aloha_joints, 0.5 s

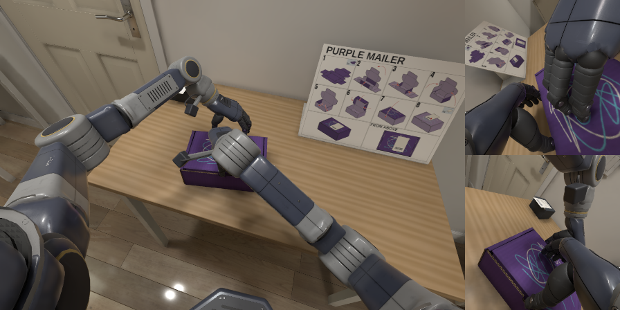R joints -13 41 -47 90 3 -81 39, 481 137 879, 14 7 -99, 90 41 15, 87, tips 15 -6 124, 21 96 126, 4 96 125, -13 97 122, -28 97 106. L joints 30 72 -77 52 102 -71 -67, 599 130 850, 1 -1 -100, -15 99 -1, 76, tips 14 -1 124, 21 -92 125, 4 -92 125, -12 -93 121, -28 -94 107. Torso joints 531. Base. Head 12 52. Camera 108 17 1385, 60 13 -79, 21 -98 0
[0.518, 1.264, -1.346, 0.911, 1.781, -1.247, -1.162, 0.79, 0.014, -0.001, 0.124, 0.021, -0.092, 0.125, 0.004, -0.092, 0.125, -0.012, -0.093, 0.121, -0.028, -0.094, 0.107, -0.224, 0.718, -0.820, 1.578, 0.045, -1.419, 0.673, 0.91, 0.015, -0.006, 0.124, 0.021, 0.096, 0.126, 0.004, 0.096, 0.125, -0.013, 0.097, 0.122, -0.028, 0.097, 0.106, 0.531, 0.000, 0.000, 0.000, 0.210, 0.906]

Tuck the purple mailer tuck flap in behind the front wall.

[0.527, 1.260, -1.353, 0.936, 1.778, -1.251, -1.149, 0.81, 0.027, 0.000, 0.125, 0.025, -0.092, 0.125, 0.004, -0.092, 0.125, -0.012, -0.092, 0.122, -0.027, -0.093, 0.107, -0.226, 0.689, -0.832, 1.661, 0.006, -1.471, 0.682, 0.61, 0.006, 0.024, 0.124, 0.021, 0.096, 0.125, 0.004, 0.096, 0.126, -0.013, 0.097, 0.122, -0.028, 0.098, 0.106, 0.531, 0.000, 0.000, 0.000, 0.209, 0.906]
